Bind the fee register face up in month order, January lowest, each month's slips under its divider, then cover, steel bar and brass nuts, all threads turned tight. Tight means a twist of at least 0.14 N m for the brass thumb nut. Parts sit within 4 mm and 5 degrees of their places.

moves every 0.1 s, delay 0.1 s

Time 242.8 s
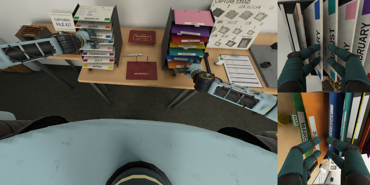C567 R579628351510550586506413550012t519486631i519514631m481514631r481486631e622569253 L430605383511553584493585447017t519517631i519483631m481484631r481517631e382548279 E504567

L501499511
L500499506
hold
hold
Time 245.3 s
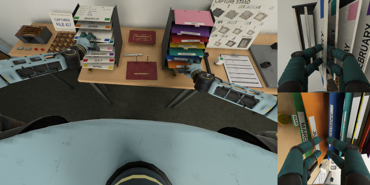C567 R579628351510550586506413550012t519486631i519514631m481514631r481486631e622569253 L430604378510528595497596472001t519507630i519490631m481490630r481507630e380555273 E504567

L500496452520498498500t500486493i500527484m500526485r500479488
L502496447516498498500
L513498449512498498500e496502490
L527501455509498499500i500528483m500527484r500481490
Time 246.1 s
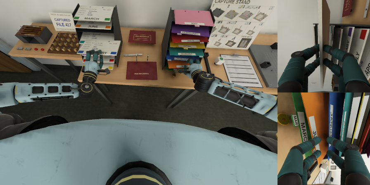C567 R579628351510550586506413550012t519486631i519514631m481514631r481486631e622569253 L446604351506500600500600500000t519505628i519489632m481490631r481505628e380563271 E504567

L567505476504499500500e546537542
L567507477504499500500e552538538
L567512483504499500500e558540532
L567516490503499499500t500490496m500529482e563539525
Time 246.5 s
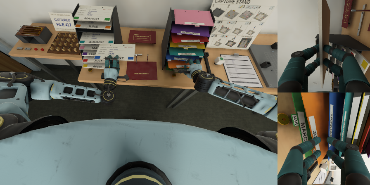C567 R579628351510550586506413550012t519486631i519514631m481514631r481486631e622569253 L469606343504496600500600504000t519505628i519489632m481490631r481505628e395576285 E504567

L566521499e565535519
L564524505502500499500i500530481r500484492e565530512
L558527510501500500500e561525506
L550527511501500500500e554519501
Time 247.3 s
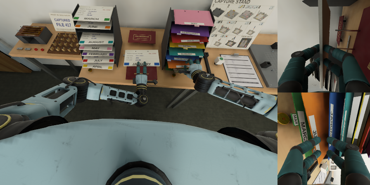C567 R579628351510550586506413550012t519486631i519514631m481514631r481486631e621569253 L504622346501491600501600509000t519505629i519490631m481490631r481505628e433595292 E504567

hold
hold
Lt500491497i500530480m500529481r500484493
hold
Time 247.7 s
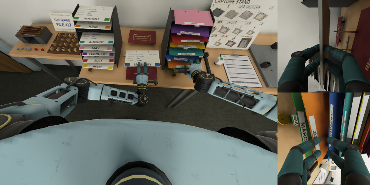C567 R579628351510550586506413550012t519486631i519514631m481514631r481486631e622569253 L505623347502492600501600508000t519505629i519490631m481490631r481505628e434596292 E504567

hold
L498499500
hold
hold
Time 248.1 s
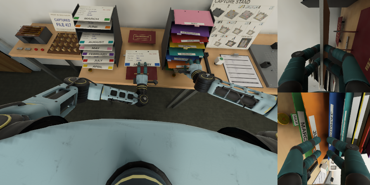C567 R579628351510550586506413550012t519486631i519514631m481514631r481486631e622569253 L504623347502492600501600508000t519506629i519490631m481490631r481506629e434595292 E504567

hold
L499503499501500500500
L498507499502500500500
L498511499503501500500
L498512499
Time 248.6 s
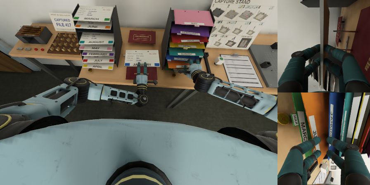C567 R579628351510550586506413550012t519486631i519514631m481514631r481486631e622569253 L504624347502491600500600509000t519506629i519490631m481490631r481506629e434596292 E504567

L499510499
L499508499
L499508499i500530480m500529480r500484493
L499508499
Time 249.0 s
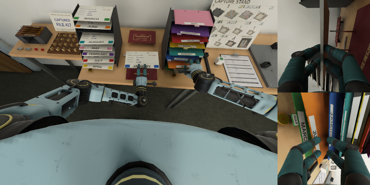C567 R579628351510550586506413550012t519486631i519514631m481514631r481486631e622569253 L504628347503489599500599511000t519506629i519490631m481490631r481506629e435597291 E504567

L499509499499500500500
L499508499
L499505499499500500500
hold
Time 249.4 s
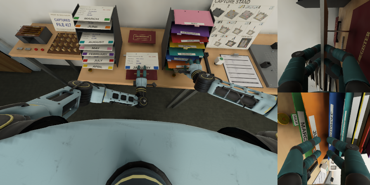C567 R579628351510550586506413550012t519486631i519514631m481514631r481486631e622569253 L504631347503490599500600510000t519507630i519491631m481491631r481507629e436598290 E504567

hold
hold
R499499503 L499502499498500500500
R500499507 L499506499496500501500
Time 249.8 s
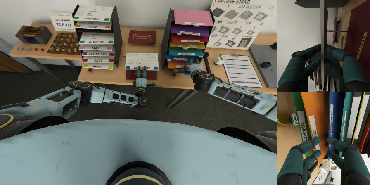C567 R579628351510550586506413550012t519486631i519514631m481514631r481486631e622569253 L504632347503491600500600509000t519507630i519491631m481491630r481507629e436599289 E504567

R500499512 L499509499494500501500
R501498514 L499511500493500500500e501500501
R501498515 L500512500493500500500e501499501
R500498516 L500512500493500500500
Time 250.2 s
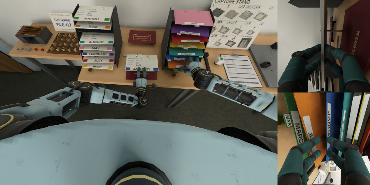C567 R580628355510550586506413550012t519486631i519514631m481514631r481486631e621570254 L504635347503498600500600502000t519507630i519491631m481491630r481507630e436599289 E504567

R500499514500500499500 L499512499492500500500
R500499511t500506500i500495500m500495500r500505500 L499512500492500500500
R500499507 L499511500492500500500
Rt500506500i500495500m500495500r500505500 L499509500494500500500
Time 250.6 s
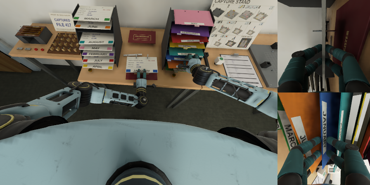C567 R580628360510550586506413550008t519489631i519513631m481513631r481487631e619572257 L504640347503508600499600492000t519508630i519492631m481492630r481508630e436599289 E504567

Rt500506500i500495500m500495500r500505500 L499506500496500500500m500527482r500481490
Rt500501500i500495500m500495500r500505500
Rt500500499i500500499m500499500r500503500
Rt500508496i500489495m500489495r500510495
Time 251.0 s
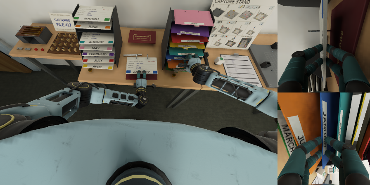C567 R580628361510550586505413550002t519492632i519509632m481509632r481491632e619572258 L504642347503512599499599488000t519508631i519492630m481492629r481509631e435599289 E504567

Rt500516492i500480489m500480489r500519489
Rt500520489i500474484m500473483r500526483
Ri500475485m500474484r500525485 Lt500487494i500527481m500525483r500480489
Rt500518490m500475485
Ri500476486
R498500499
hold
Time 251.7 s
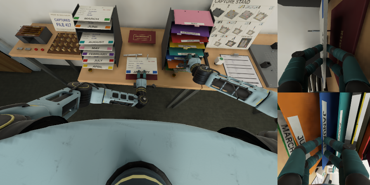C567 R580628361510550586505413549000t519493631i519507630m481507630r481493631e619572258 L504642347503512599499599488000t519508631i519492630m481493629r481509630e435599289 E504567

hold
hold
L499500499498500500500
L500500499496500500500
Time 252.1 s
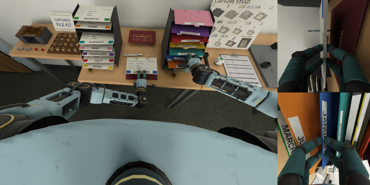C567 R580628361510550586505413549000t519493631i519507630m481507630r481493631e619572258 L504642347503512599499599488000t519509631i519492630m481493629r481509630e435599289 E504567

L500500499494500500500
L500501499493500500500
L499502500492500500500
L498502500492500500500
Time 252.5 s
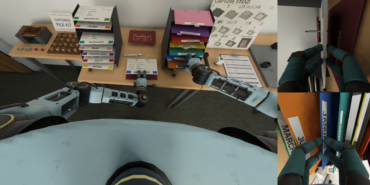C567 R580628361510550586505413549000t519493631i519507630m481507630r481493631e619572258 L504643347503520598499598480000t519508631i519492630m481493629r481509630e434599289 E504567

L498502501492500500500
L499501500492500500500
L500501500492500500500
L500501499494500500500
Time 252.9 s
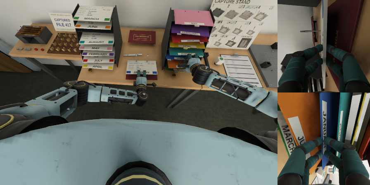C567 R580628361510550586505413549000t519493631i519507630m481507630r481493631e619572258 L504644348502530595499595470000t519509631i519493630m481493629r481509630e433598290 E504567

L499500499496500500500i500526482m500525484r500479489e499496504
hold
L499499499
hold
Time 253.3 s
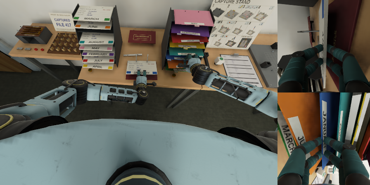C567 R580628361510550586505413549000t519493631i519507630m481507630r481493631e619572258 L504644348502534594499594466000t519509631i519493630m481493629r481509630e432597290 E504567

hold
R499499495502500500500 Lt500493497i500514492m500513493r500489495
R499499490505500500500 L499499500t500499500i500499500m500501500r500501500
R499499482510499499500 Lt500502500i500498500m500498500r500502500
R499498476515499499500 L499498499t500504500i500496500m500496500r500504500
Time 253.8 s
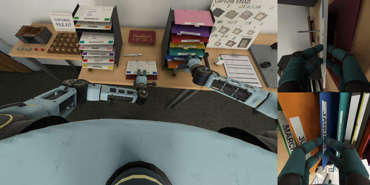C567 R580628360510548587505412547000t519494631i519507630m481507630r481493631e619572257 L504644348503534594499594466001t519509631i519492630m481492630r481509630e432597291 E504567

R498498470519499498500 L499498499500500499500t500507500i500494500m500494500r500506500
R498497466522499498500e503504483 L499498498t500507499i500494500m500493500r500506500
R497497460522499498500 L499498494t500506500i500495501m500495501r500506500
R496496454522498498500 L499498488t500501500r500504500
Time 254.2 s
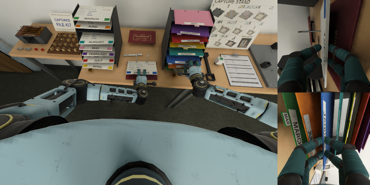C567 R580627351510529595503404529000t519494630i519507630m481507630r481494630e621574251 L504644348503534594499594466013t519516631i519486630m481486630r481516631e432597291 E504567

R496496449518498499500 L499498481i500500501r500500499
R494497447515498499500t500515493 L497496478t500495499i500507498m500506499r500491498
R484500452510498500500 L489492481499500500500t500491496i500514494m500513495r500484495
R471503461507498500500i500475485m500474484r500522486 L477489487t500490496m500514495r500484495
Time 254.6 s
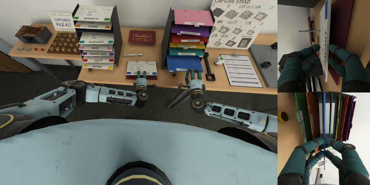C567 R579625334508508599501400508000t519496630i519508631m481508631r481495630e622573244 L504643343503534594499594466016t519517631i519485631m481484631r481517630e431598290 E504567

R453505476505498500500 L460486500497500500500t500502501i500494501m500495501r500504501e461485502
R441505487 L447485511496500500500t500506503i500489504r500509504e450477502
R433502492502499499500 L438485519495500500500e444470499
R432498491 L435485523495500501500m500495502r500505502e443467494
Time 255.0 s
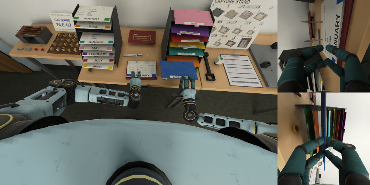C567 R565627325506502600501400502000t519496630i519508631m481508631r481496629e618581244 L493639341503538593499593462008t519514630i519489629m481488629r481512629e418594290 E504567

R432494490501498500500 L434484523494499501500e445464489
R432492492501498500500 L434482522494499500500e448461485
R434490502501498500500 L434483520493500500500
R437489514501498500500t500514493i500474484m500473483r500521487e456530523 L433485518493500500500
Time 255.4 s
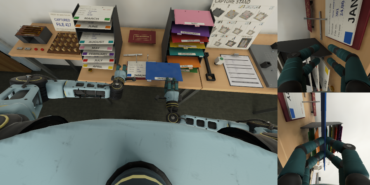C567 R542626322505500600500400500000t519496630i519508631m481508631r481496629e607596248 L471634349503544590499590456017t519517631i519483631m481483631r481516631e399582286 E504567

R444489530501498500500e457522528 L433487517494500500500
R452491542501498500500e459515531 L433489517495500500500
R462495549e463509530 L438490519
R472499547e469505527 L445492520497500501500
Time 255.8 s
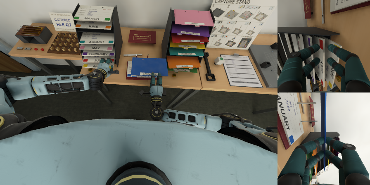C567 R522623330504499600500400499000t519496630i519508631m481508631r481496629e592605257 L448630355504551586499586449017t519517631i519483631m481483631r481516631e385568277 E504567

R482502538 L460494519
R490504525 L475496516
R496504513 L489497509
R500502505
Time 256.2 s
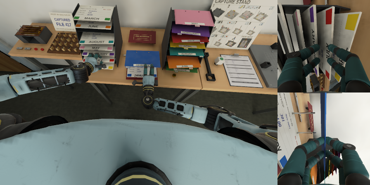C567 R514623344503498600500400498000t519496630i519508631m481508631r481496629e582606264 L432628362503554584498584446017t519517631i519483631m481483631r481516631e380562270 E504567

R501500501500499501500
Rt500513493i500473483r500520488
hold
hold
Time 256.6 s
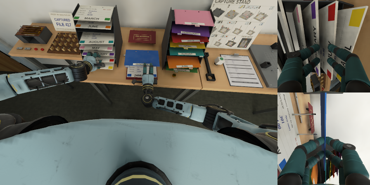C567 R513623346503499600500400499000t519496630i519508631m481508631r481496629e581606265 L431627363503553584498585447017t519517631i519483631m481483631r481516631e380562270 E504567

hold
R502499499 L502500499
R503499499 L503499499
hold
L502499499
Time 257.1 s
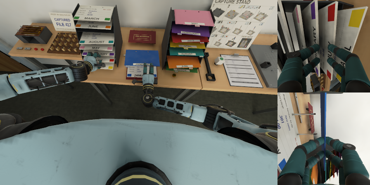C567 R514623346502499600501400499000t519496630i519508631m481508631r481495629e582606265 L431628363503553584498584447017t519517631i519483631m481483631r481516631e380562271 E504567

Rt500513494m500472482
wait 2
R501503498500500499500
R501507498
R501510497500500498500
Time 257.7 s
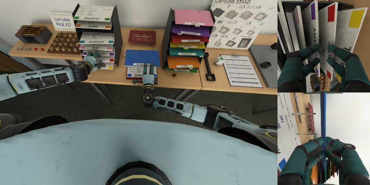C567 R514624346502499600500400499000t519496630i519508631m481508631r481495629e582606265 L432628363503553584498585447017t519517631i519483631m481483631r481516631e380562271 E504567

R501510498
R501509498
R501508499
R501509499499500500500r500519489
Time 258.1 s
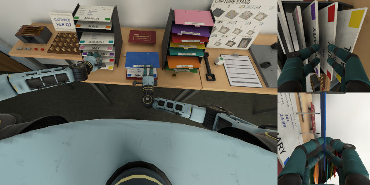C567 R514627345502499600498400499000t519496630i519508631m481508631r481495629e581607264 L432628363503553584498584447017t519517631i519483631m481483631r481516631e380562271 E504567

R501508499
R501506498
R501503499499500500500
hold
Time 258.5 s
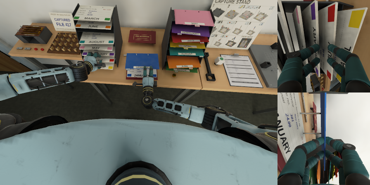C567 R514630345502500600498400500000t519496630i519508631m481508631r481495629e581607264 L432628363503553584498584447017t519517631i519483631m481483631r481516631e380562271 E504567

R501499499
hold
R501500499
R501504499499500501500 L501499503
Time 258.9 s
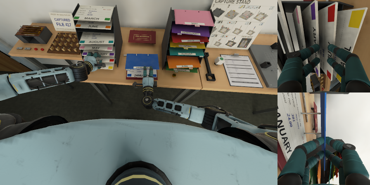C567 R514630345502501600498400501000t519496630i519508631m481508631r481495629e581607263 L432628363503553584498585447017t519517631i519483631m481483631r481516631e380562271 E504567

R501509499497500501500t500512494i500472482m500472481 L501499507
R501514499494500501500 L501498511
R501518500493500501500 L501498514
R501519500492500501500e498500501 L501498515501499500500
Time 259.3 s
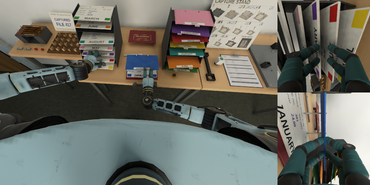C567 R514633345502504600499400504000t519495630i519508631m481508631r481495629e580608263 L432627365503553584498585447017t519517631i519483631m481483631r481516631e381563272 E504567

R501520500492500501500e497500502 L501498515
R501518500493500500500 L501498514
R500515500494500500500 L501498511
R500509499 L501499507
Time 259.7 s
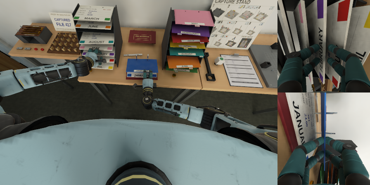C567 R514640345502513599500401513000t519495630i519508631m481508631r481495629e579608263 L432627371503553585499585447017t519517631i519483631m481483631r481516631e383564275 E504567

R500504499
R501501499499500500500
Rr500518490 Lt500495500i500505500m500505500r500494500
hold
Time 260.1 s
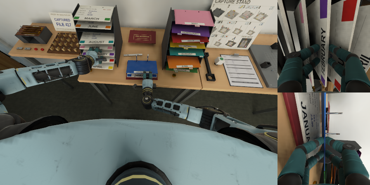C567 R514643346502516599499401516000t519495630i519508631m481508631r481495629e579608263 L432627373503553585499585447017t519517631i519483631m481483631r481516631e383564276 E504567

Lt500495500i500505500m500506500
Lt500495500i500505500m500506500r500494500
Lt500495500i500503500m500501500r500494500
Lt500496498i500506497m500506497r500493497
Lt500490495i500516492m500517492r500484492
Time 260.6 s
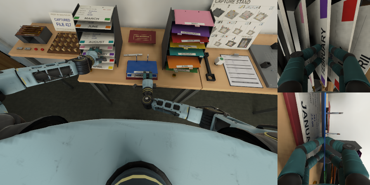C567 R514643346502517599499401517000t519495630i519508631m481507631r481495629e579608263 L432627373503553585499585447006t519510632i519488632m481487632r481510632e383564276 E504567

Lt500485491i500526485m500527485r500476485
Lt500484491i500527485m500528484r500475484
Li500525486m500526485
Lr500476485
Lm500525486
Rt500512495i500472481m500471480
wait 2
R501500499498500501500t500506497i500485492m500484492r500509496 L500499495502500500500
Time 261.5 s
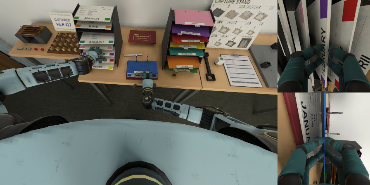C567 R514643346502517599499401517000t519495630i519508631m481507631r481495629e579608263 L432627373503552585499585448002t519509630i519490630m481490630r481509631e383564276 E504567

R501500499496500501500t500500499i500501500m500501500r500501500 L499499491505501500500
R501500499494500501500t500498500i500502500m500502500r500498500 L498499483510501500500
R500501499492500500500t500496500i500504500m500504500r500496500 L498498476515501499500
R500501499491500501500t500493500i500505499m500505499r500493500 L497498470520501499500
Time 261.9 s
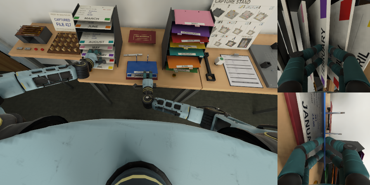C567 R514643346502522598500402522001t519493630i519510631m481510631r481493630e579608263 L431627370503545589498589455002t519508630i519490630m481490630r481508630e382565274 E504567

R500501500490500501500t500492501i500505500m500505500r500492501 L497498467522501499500
R501501500492499501500t500495500i500503500m500503500r500494501 L497497462523502499500
R501500499494499500500 L497497457522502499500t500487494i500525486m500526485r500478487
R501499494496500500500 L497496450519503499500e495501485
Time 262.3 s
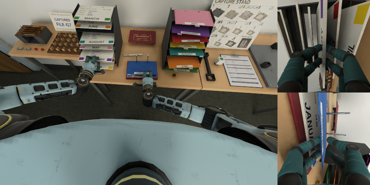C567 R514644346502532595501405532013t519486631i519515631m481514631r481486631e580607263 L430626358505522597499598478000t519506628i519490630m481490631r481506629e380567267 E504567

R501498488 L498496447516502499500
R501498481t500501500i500497499m500497499r500503499 L507495449512502499500t500490495i500526484m500527484r500480489
R501497478t500504498i500492497m500492497r500508497 L521495456509501499500
R507491482t500508497i500488495m500487495r500512495e511497494 L542494471506500500500
